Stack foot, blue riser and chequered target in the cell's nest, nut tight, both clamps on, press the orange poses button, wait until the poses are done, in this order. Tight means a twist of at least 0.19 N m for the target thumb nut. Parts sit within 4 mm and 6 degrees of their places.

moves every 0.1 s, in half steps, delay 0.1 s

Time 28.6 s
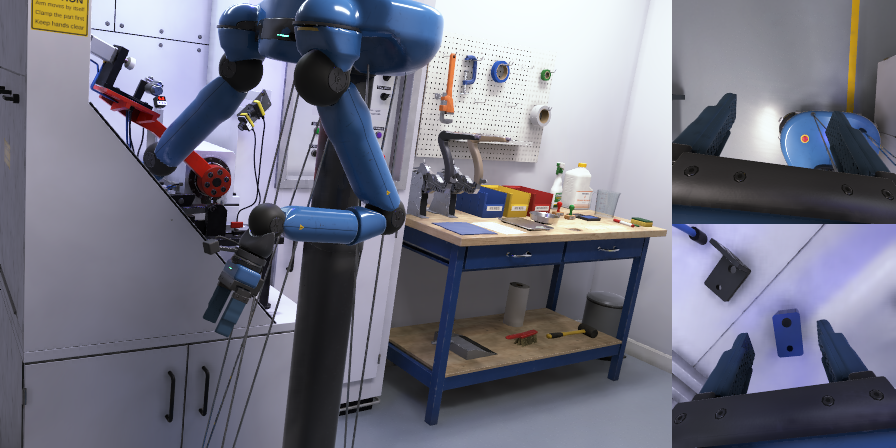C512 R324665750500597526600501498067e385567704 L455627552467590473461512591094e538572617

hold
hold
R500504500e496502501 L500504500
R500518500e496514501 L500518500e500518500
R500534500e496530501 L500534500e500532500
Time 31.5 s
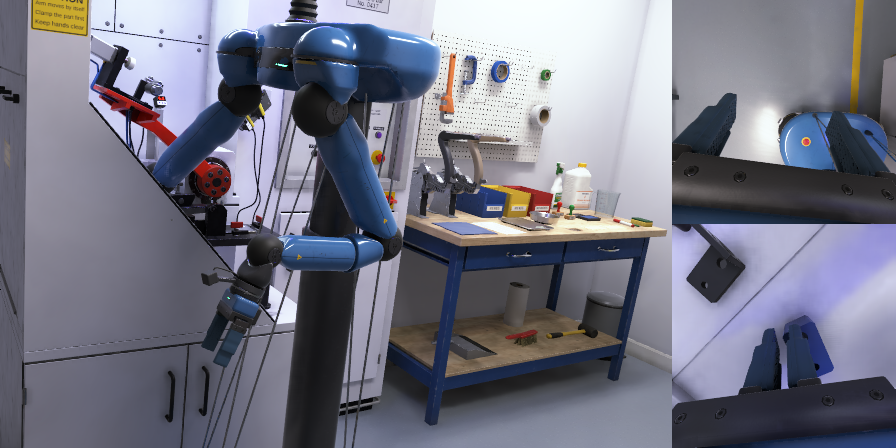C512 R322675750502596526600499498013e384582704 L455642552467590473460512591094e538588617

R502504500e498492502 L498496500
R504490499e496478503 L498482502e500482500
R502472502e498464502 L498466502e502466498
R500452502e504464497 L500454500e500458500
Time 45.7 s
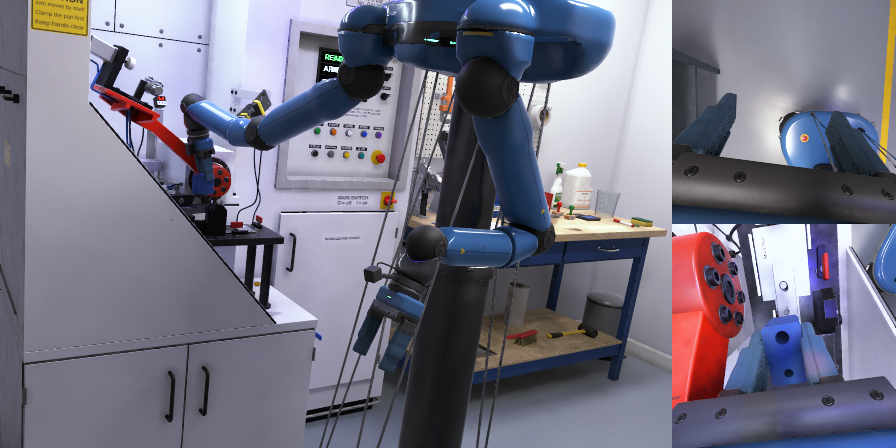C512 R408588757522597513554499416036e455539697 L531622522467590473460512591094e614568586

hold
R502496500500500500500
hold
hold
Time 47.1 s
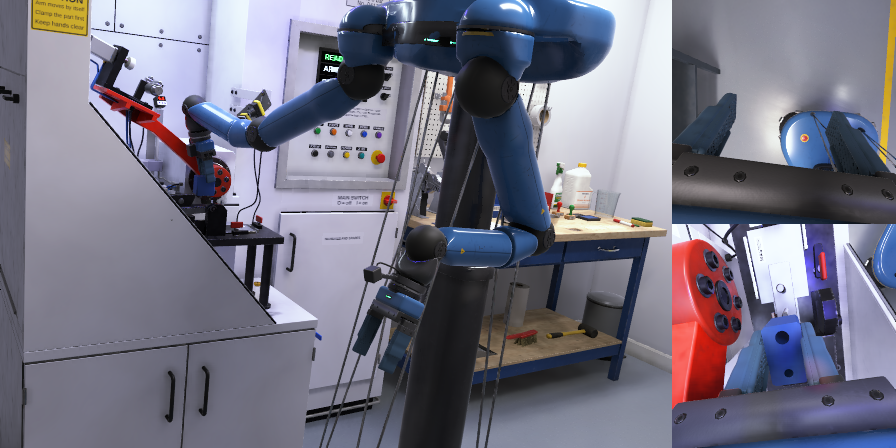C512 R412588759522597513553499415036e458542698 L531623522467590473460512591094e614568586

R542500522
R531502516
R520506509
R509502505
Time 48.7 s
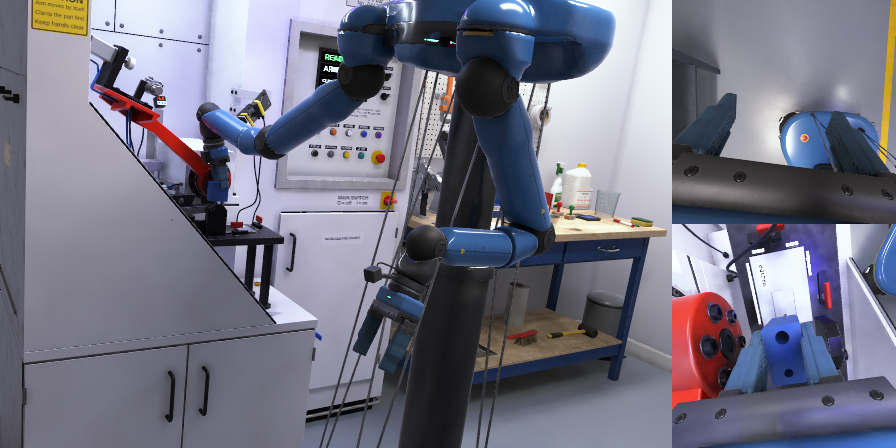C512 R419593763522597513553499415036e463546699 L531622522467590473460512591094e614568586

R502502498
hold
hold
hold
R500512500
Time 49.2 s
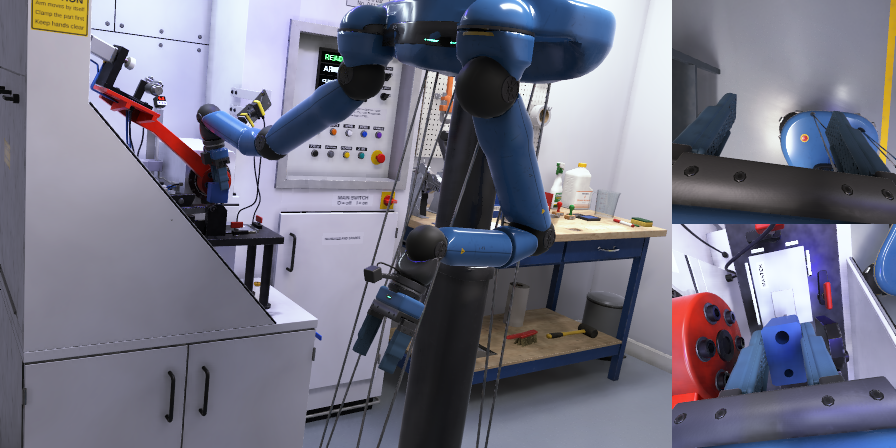C512 R420594763522597513553499415036e463546699 L531622522467590473460512591094e614568586

R500528500
R502540500
R500544500
R500540500
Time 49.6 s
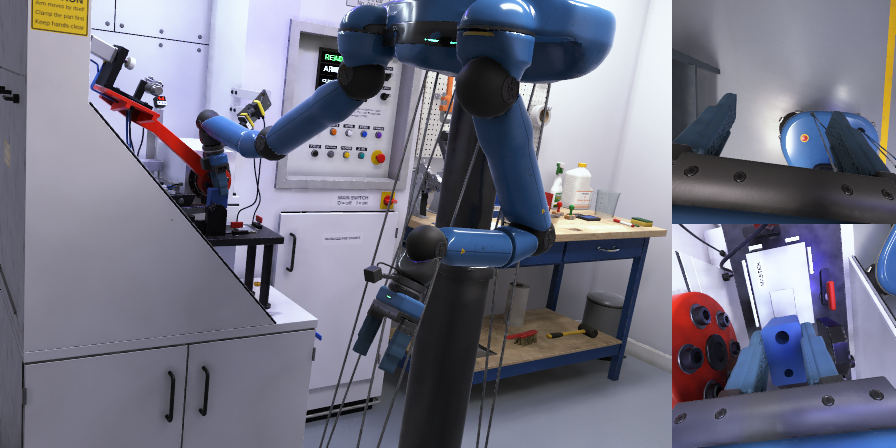C512 R420601763522597513553499415036e463547699 L531622522467590473460512591094e614568586

R500534500
R500530500
R500524500
R500516500
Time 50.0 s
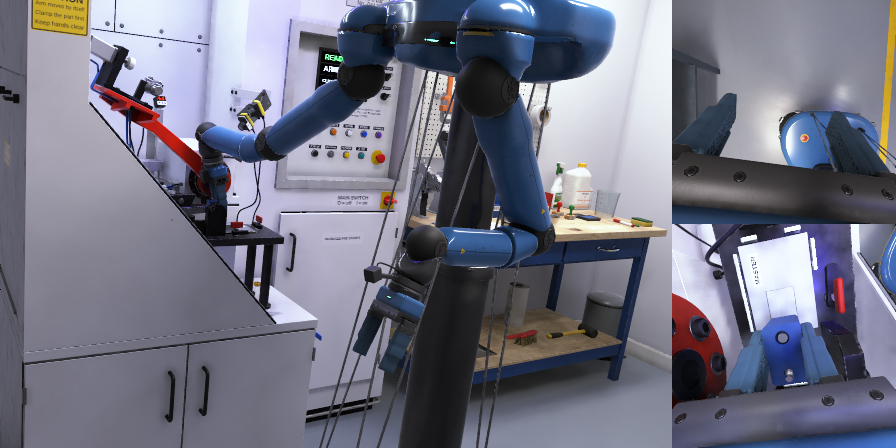C512 R420609763522597513553499415036e463546699 L531623522467590473460512591094e614568586

R500514500500500500512
hold
hold
hold
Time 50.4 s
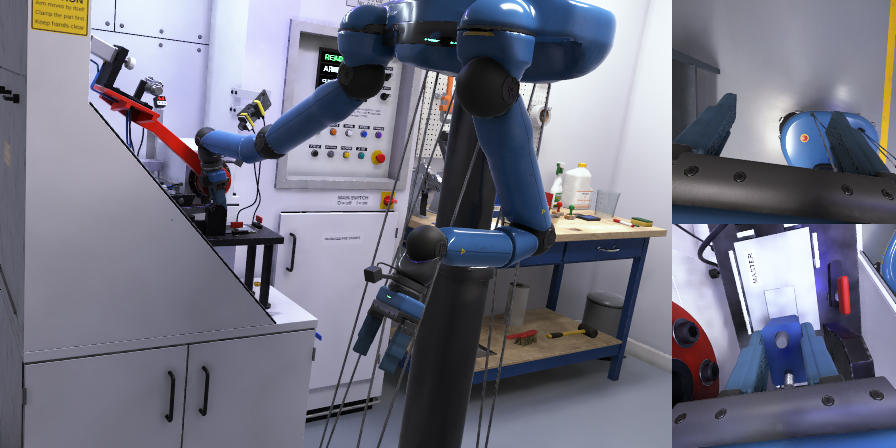C512 R420612763522597513553499415036e463546699 L532623522467590473460512591094e614568586

hold
hold
hold
R502500498
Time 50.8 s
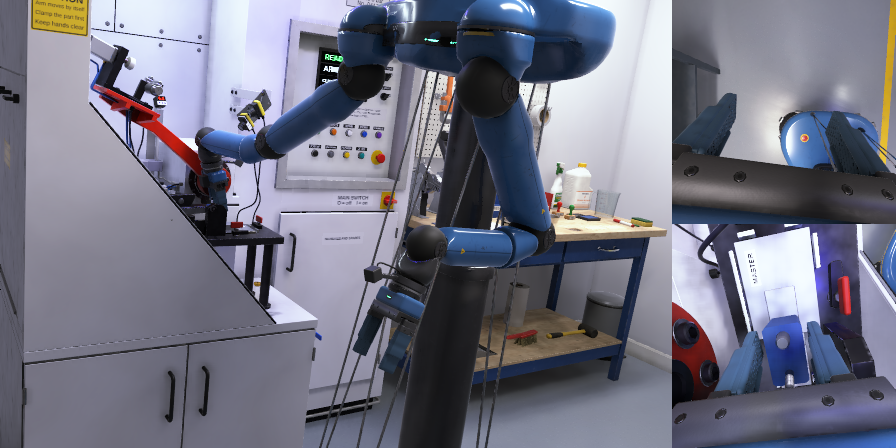C512 R420612764522597513553499415048e463546700 L531623522467590473460512591094e614568586

hold
hold
hold
R500480500
R500460500
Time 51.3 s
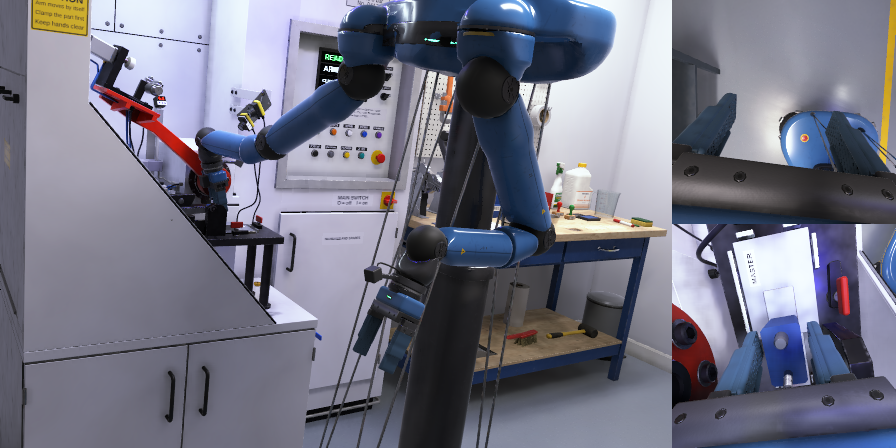C512 R420611763522597513553499415048e463547699 L531623522467590473460512591094e614568586

R500450500
R500446498
R494446489500492502500
R486450476500480502500
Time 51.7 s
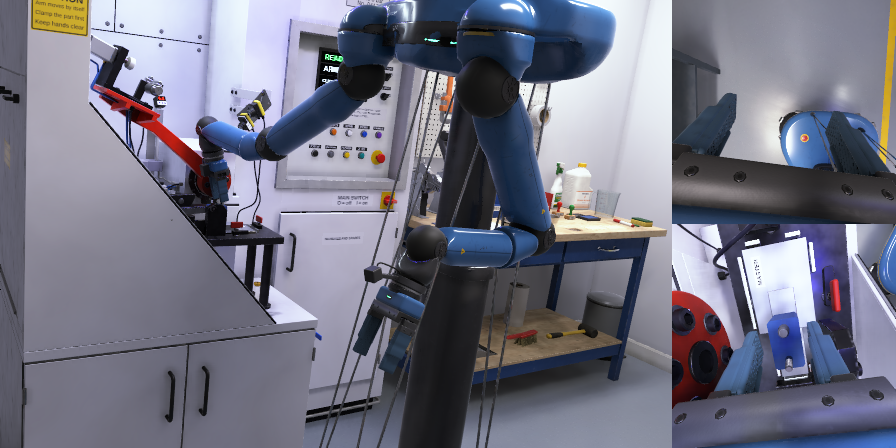C512 R419600763521597513554500416048e463548698 L532622522467590473460512591094e614568586

R475456455501464504500
R462462437501448506488
R451470418499434506500
R445476403499426506500
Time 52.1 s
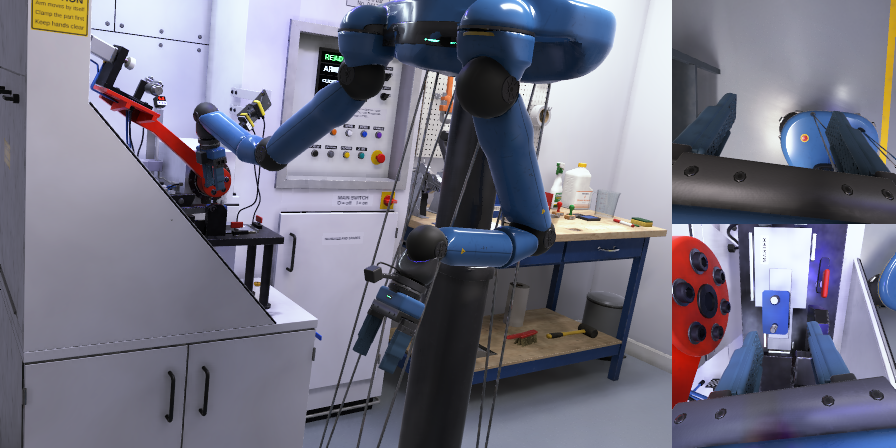C512 R413591752512597520578503437048e464557689 L532622522467590473460512591094e614568586

R444490393497424507500
R445506389495424505500
R450520394492430501500
R453530402488436498500
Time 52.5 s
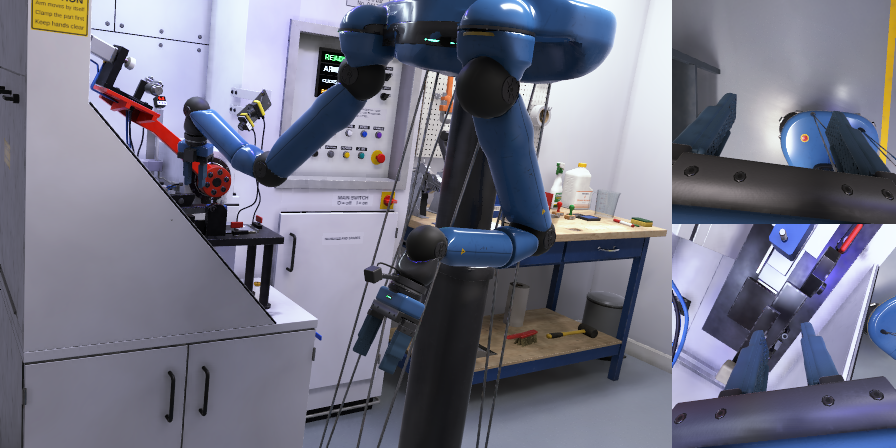C512 R401590728496598520599506490036e465564677 L532623522467590473460512591094e614568586

R455542414485442494500
R457554428485448492500
R458568435482450489500
R461578439480450487500
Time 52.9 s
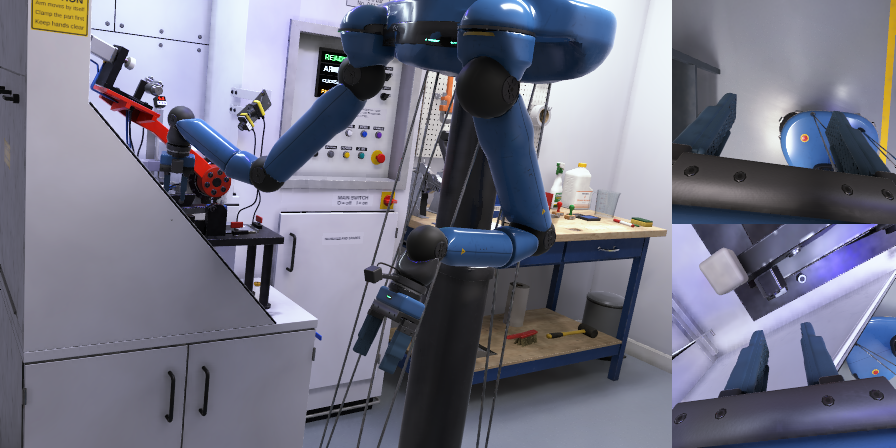C512 R392598712495600509596502528036e463564672 L532623522467590473460512591094e614568586

R470576448478456487500
R483570456476462487500
R502560461474468488500
R517552465472476486500
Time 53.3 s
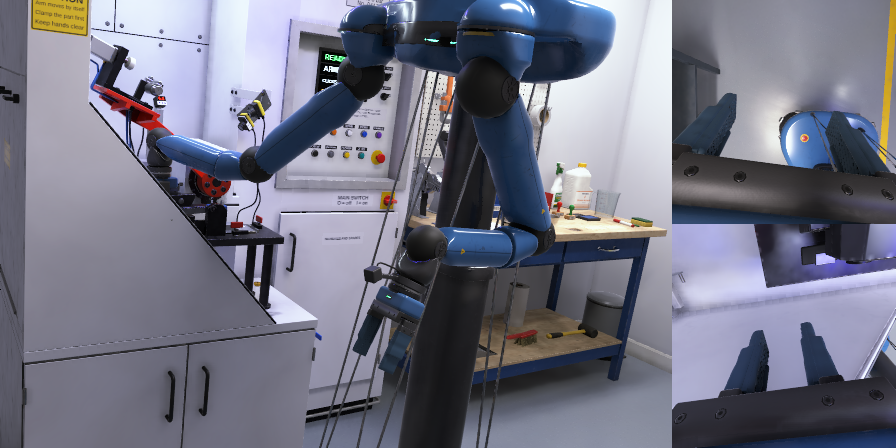C512 R386617698508599490579500562036e454556673 L531623522467590473460512591094e614568586

R528544472474482488500
R531534479478488491500
R521520489487494496500
hold
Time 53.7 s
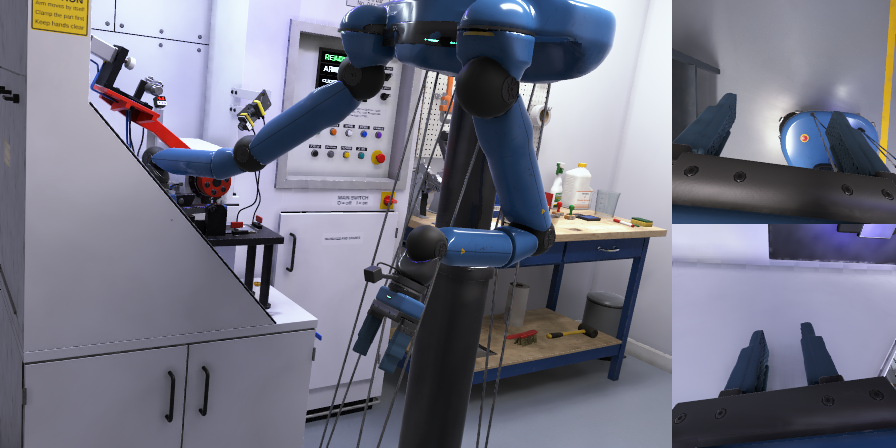C512 R392626693519595474571506571036e451552676 L531623522467590473460512591094e614568586

hold
hold
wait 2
R500502502
hold
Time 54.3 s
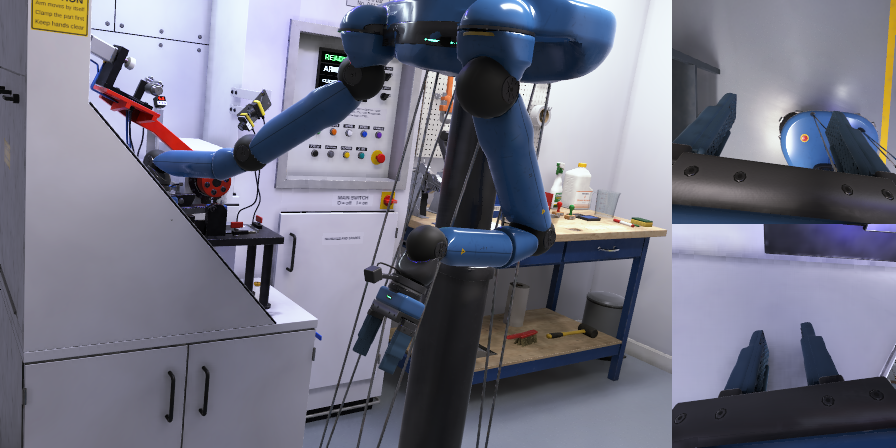C512 R392626693518595473570507571036e451552676 L531623522467590473460512591094e614568586

hold
R500498500
hold
R500504500 L500504500
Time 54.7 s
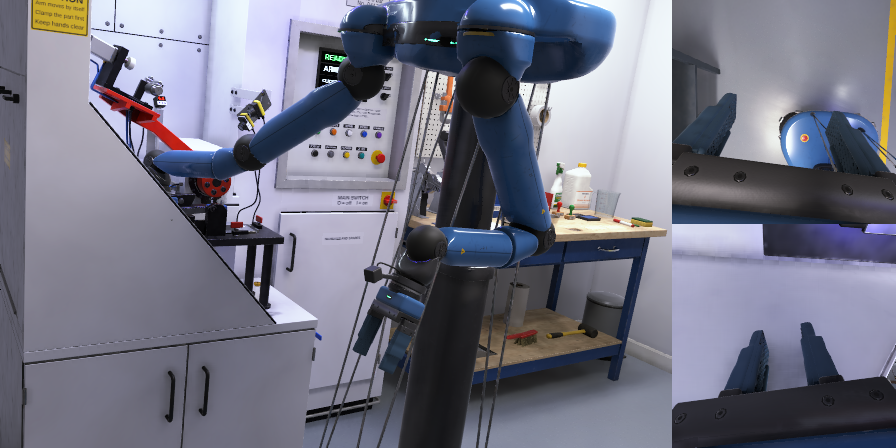C512 R392626693518595473570507571036e451552676 L531623522467590473460512591094e614568586

R500516500e496512503 L500516500e500516500
R500526500e498528500 L500528500e500530500
R500528500e500532500 L500528500e500532502
R500518500e498520500 L500516500e500520502
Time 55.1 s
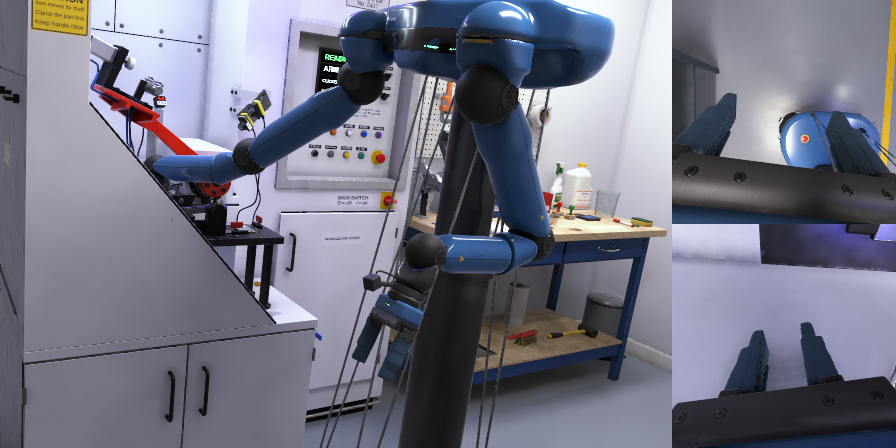C512 R392631693518595473570506571036e451555676 L531627522467590473460512591094e614571586

Re498506500 Le500508500
R500498500500500500500
hold
hold
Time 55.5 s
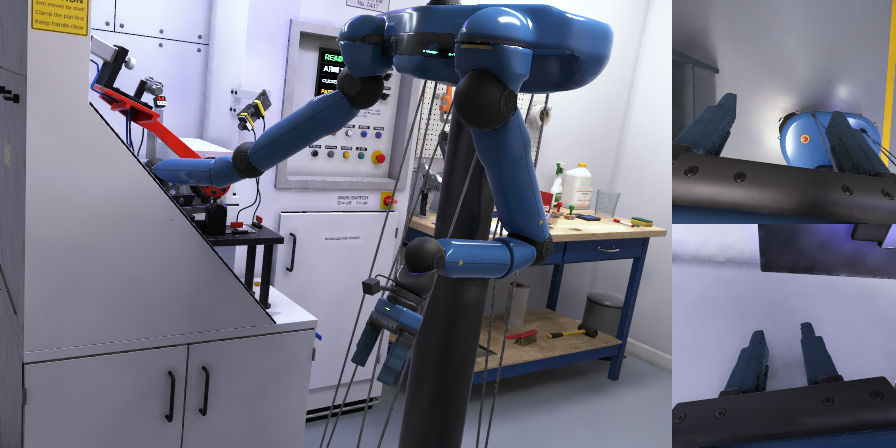C512 R391632693519594473570506571036e451557676 L531628522467590473460512591094e614574586

hold
B501499500
B505496500
B510490500
B516484500
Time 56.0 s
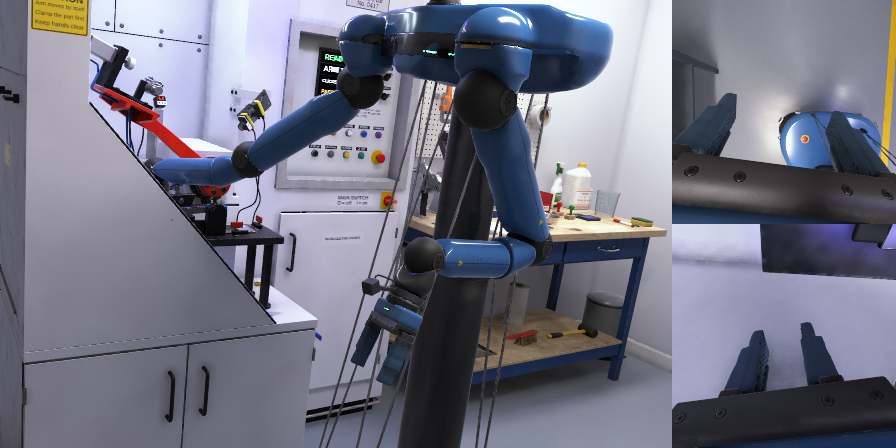C512 R390632693518595473570507571036e448557677 L530628522466590473460512591094e611574587

B521480500
B525476500
B529471500
B533468500
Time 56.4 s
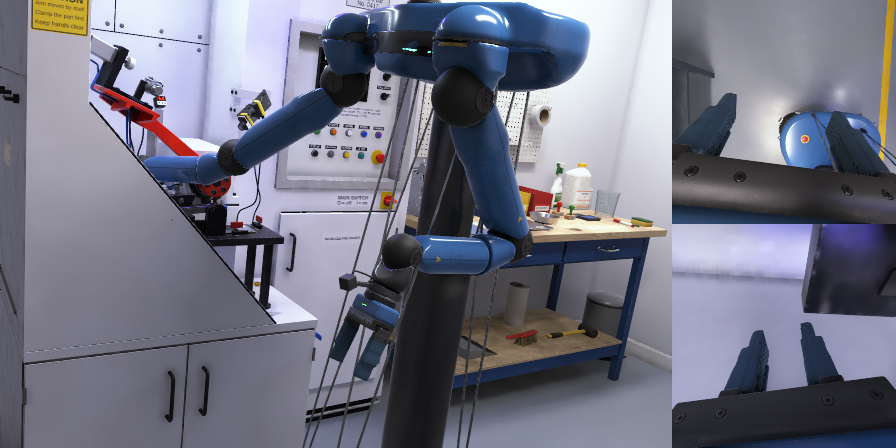C512 R376632697518595473570506571036e433557680 L516628526467590473460512591094e597574591

R500500500 B535466500
B537464500
B539462500
B540461500
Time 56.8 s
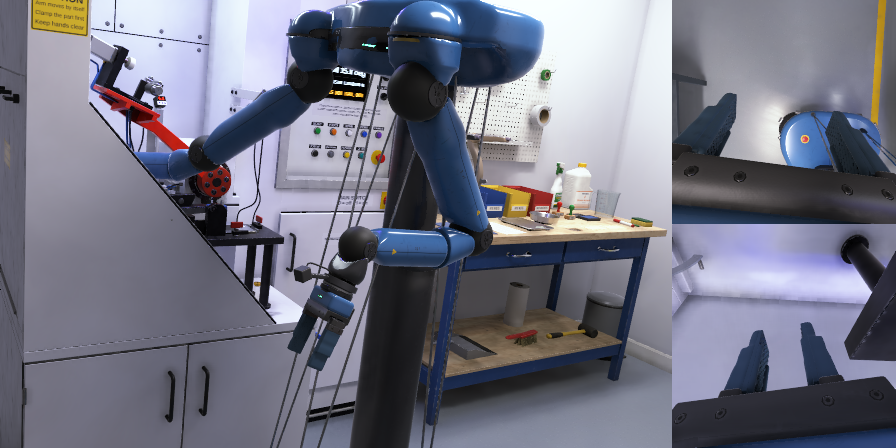C512 R355632702518595473570507571036e411557686 L495628531467590473460512591094e575574596

B540460500
B540461499
B539462499
B537464500
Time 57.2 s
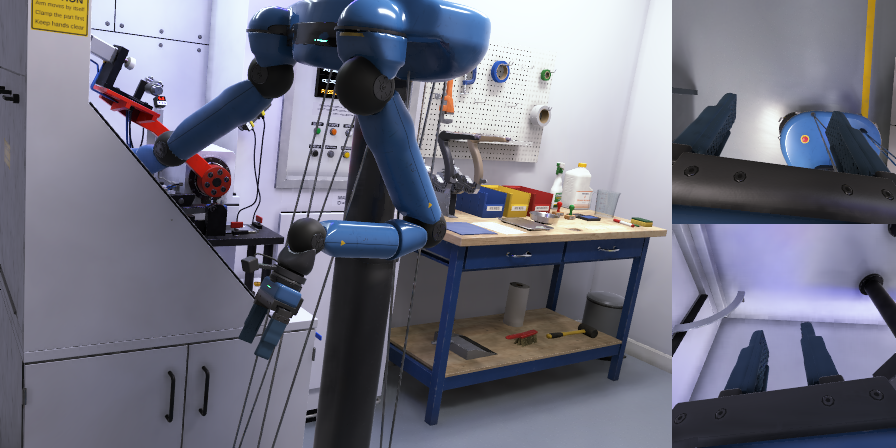C512 R333632707519594473570506571036e393557690 L473628536467590473461512591094e556574601

B534467500
B531470500
B528473500
B524477500
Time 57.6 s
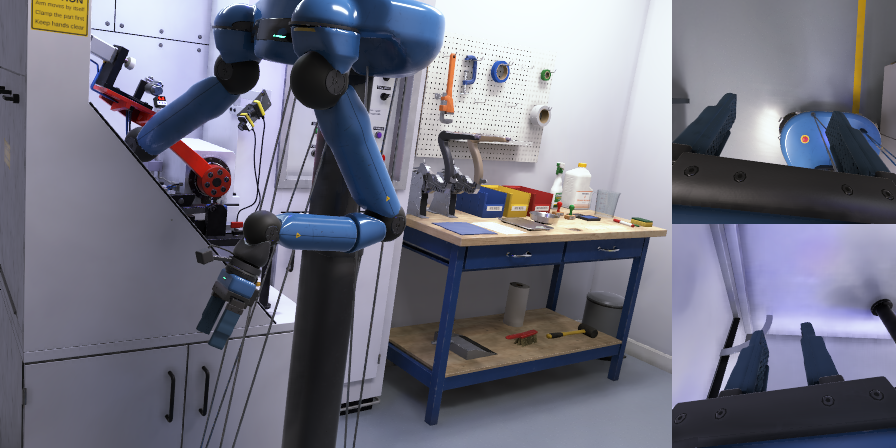C512 R310632713519594473570506571036e368557697 L450628542467591473461512591094e531574607

B519482500
B514486500
B509491500
hold
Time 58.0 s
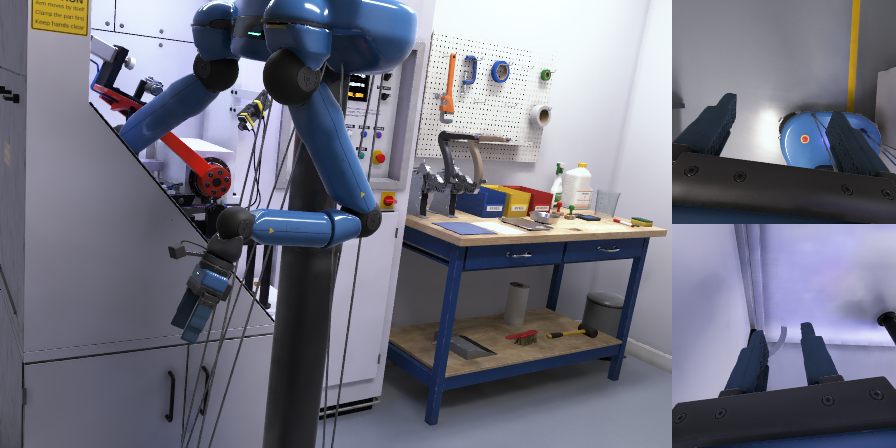C512 R300633716519594473570506571036e359557699 L439628545467591473461512591094e522574609

hold
hold
hold
hold
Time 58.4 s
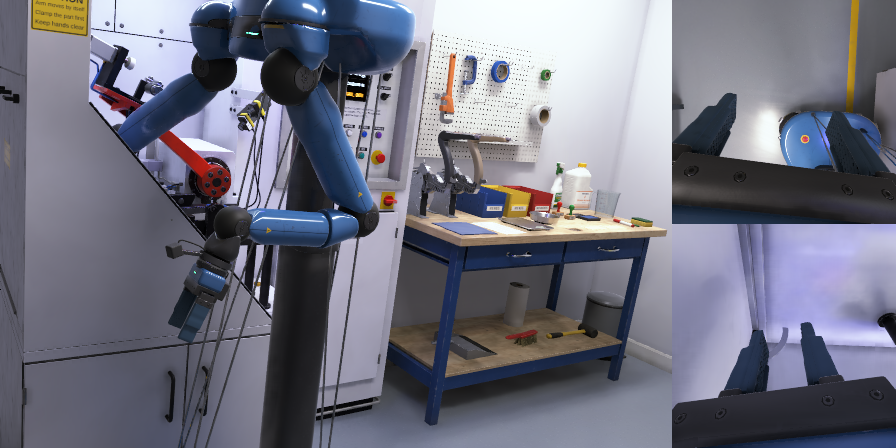C512 R300632716518595473570506571036e359557699 L439628545467590473461512591094e522574609

hold
hold
hold
hold
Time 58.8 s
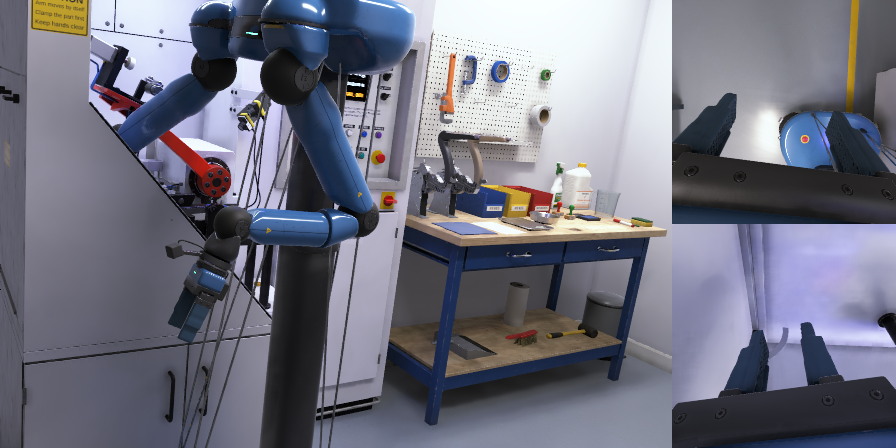C512 R299632716519594473570506571036e359557699 L439628545467590473461512591094e522574609

R508514529513502506500
R511532563526504510500
R515542587532506511500
R513542603536506513500
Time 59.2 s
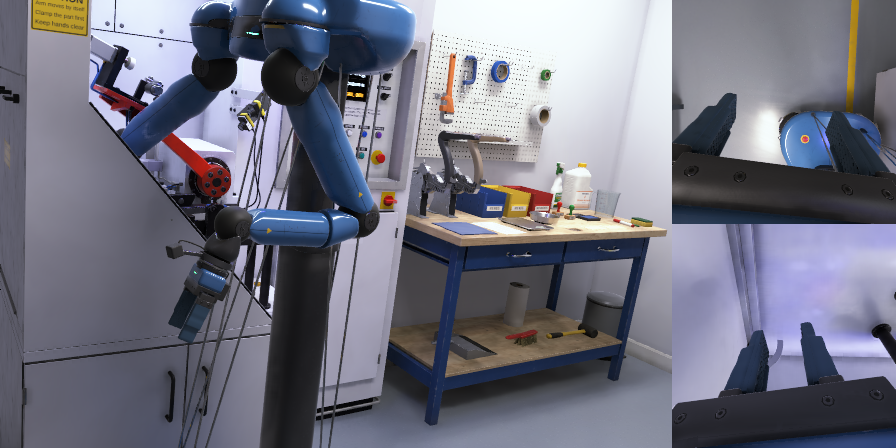C512 R301637725513598485572501570036e364562699 L439628545467590473461512591094e522574609

R515544611541506514500
R515542613541506514500
R516536611538506513500
R517530603538504513500
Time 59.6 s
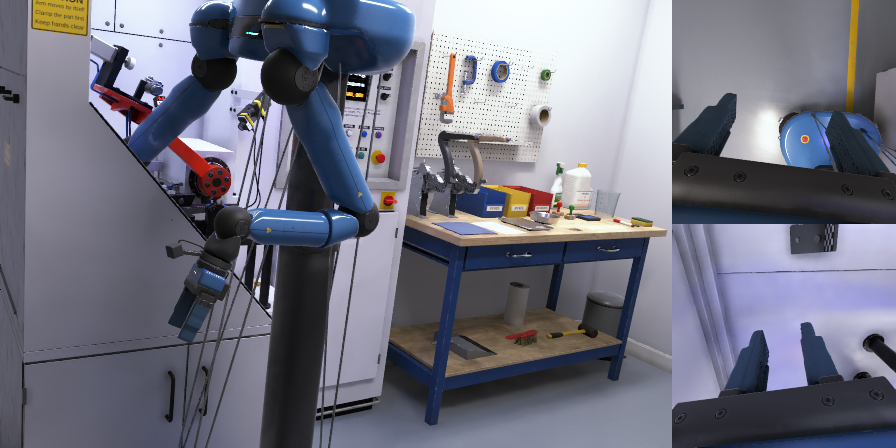C512 R304646749503599513575489565036e368564703 L439628545467590473461512591094e522574609

R516526593534504513500
R516522581528504512500
R514514565524502509500
R511510549519500507500
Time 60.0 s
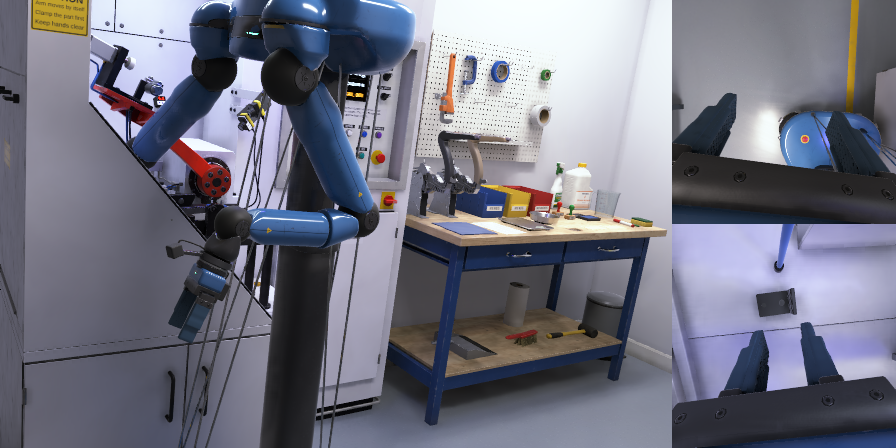C512 R307651767496594533578482560036e371565705 L439628545467590473461512591094e522574609

R504504528511500504500
hold
hold
hold
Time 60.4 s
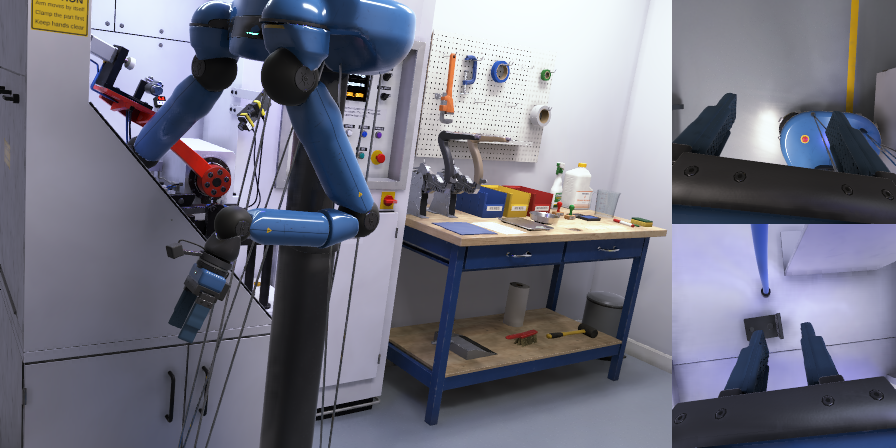C512 R309652774493591541579480558036e371564707 L439628545467590473461512591094e522574609

R500500500
R500502500 L500500500
R500508500e500510500 L500510500e500510500
R500524500e500528498 L500524500e500526500
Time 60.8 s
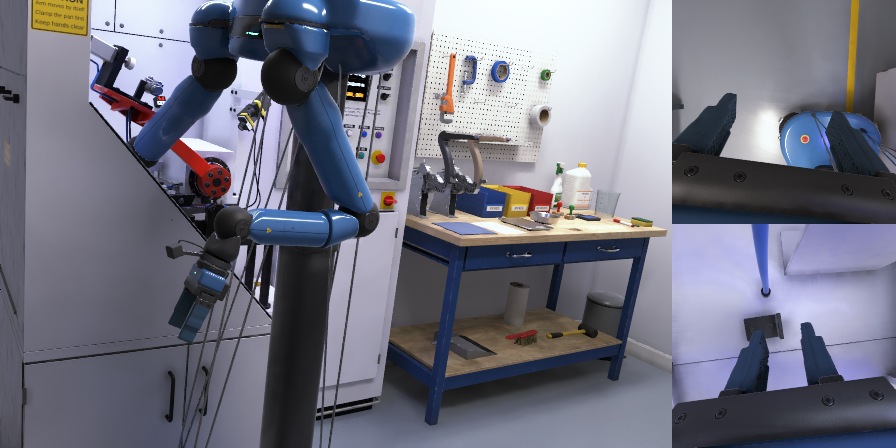C512 R309653774493591541579480558036e371564707 L439629545467590473461512591094e522574609

R500540500e498538500 L500538500e500538500
R500548500e493532505 L500548500e500542500
R500550500e489524508 L500552500e500540500
R500544500e494532503 L500544500e500538500
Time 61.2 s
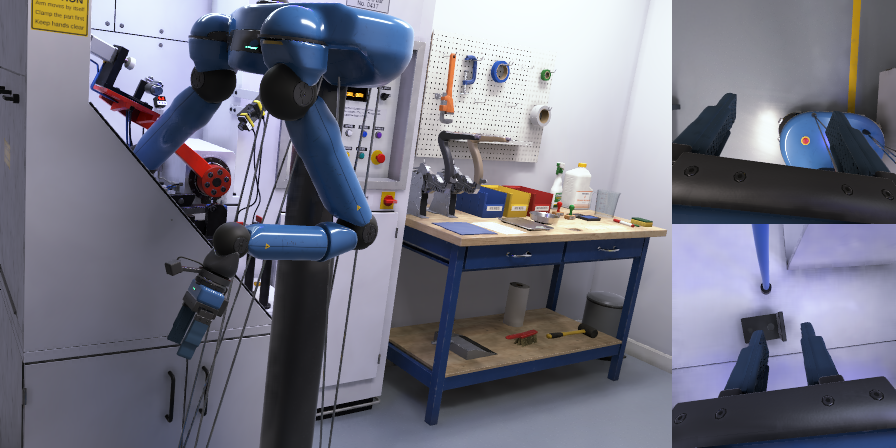C512 R309662774493591541579480558036e370570708 L439638545467590473461512591094e522581609

R500538500e500540500 L500536500e500540500
R500532500e505548495 L502532500e500540500
R500520500e513552490 L502520500e500534502
hold
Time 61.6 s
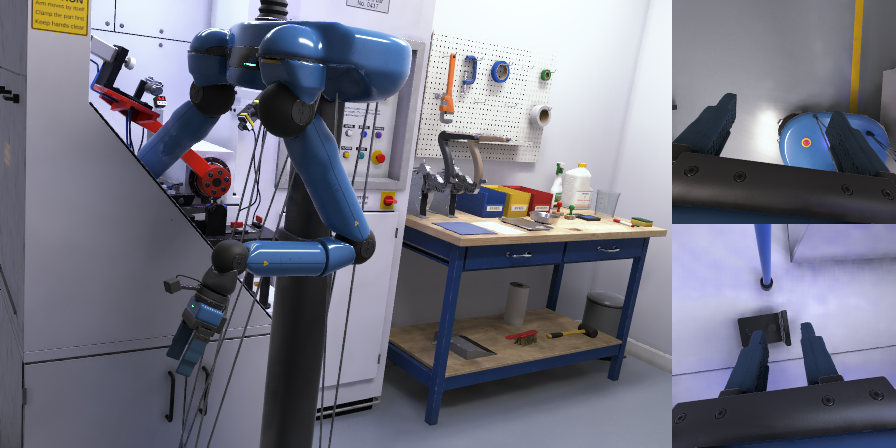C512 R309671774493591541579480558036e371582707 L439646545467590473461512591094e522591609

hold
hold
L500502500
hold
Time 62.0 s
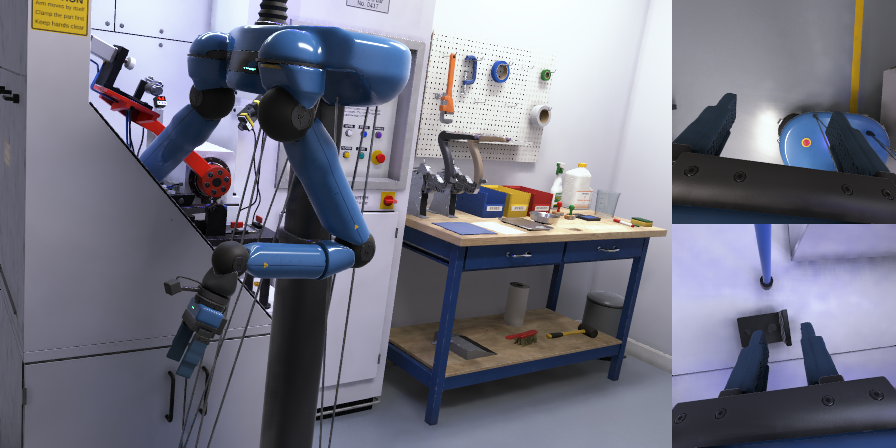C512 R309671774493591541579480558036e371583707 L439646545467590473461512591094e522592609

R498504502501500504500
R497514507504500512500
R499524510505500518500
R498528512506500523500 L500500500
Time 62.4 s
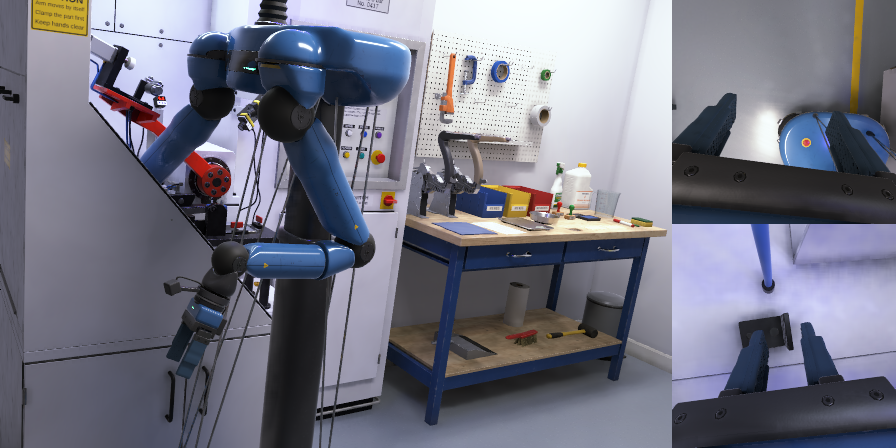C512 R308674775486589543581485557036e373584707 L439646545467590473461512591094e522592609

R498526512506500525500
R499522510506500523500
R499514508505500519500
R501510506504500516500
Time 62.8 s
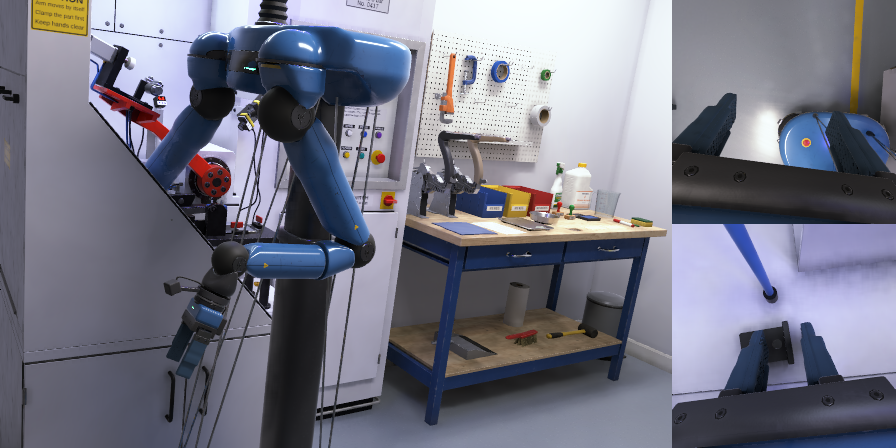C512 R308678777471584547582497557036e378588707 L439646545467590473461512591094e522592609

R503506506501500510500
R501502504501500504500
R500500500
hold
